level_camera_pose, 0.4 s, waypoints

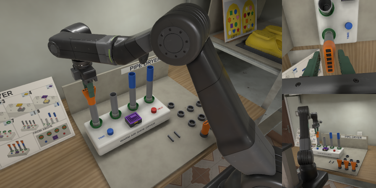R -204 465 583, 0 100 0, 56 0 -83, 36. Base. Camera 743, 0 63 77, 100 0 0
R449616396500600500556500417036 B500500500

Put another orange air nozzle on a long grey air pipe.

R449612396500600500556500417036
